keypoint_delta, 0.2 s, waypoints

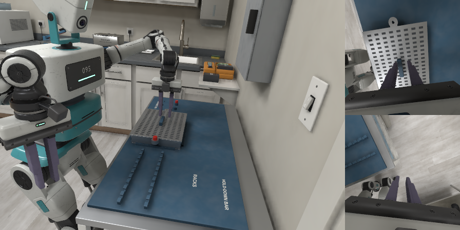R -266 374 411, 0 100 0, -63 0 -78, 22. L -3 437 956, 0 100 -1, 99 0 -14, 32. Base. Camera 533, 3 42 91, 100 -7 0

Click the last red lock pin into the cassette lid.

R500500500500500500500500500 L511501552500499502500499502 B500500500
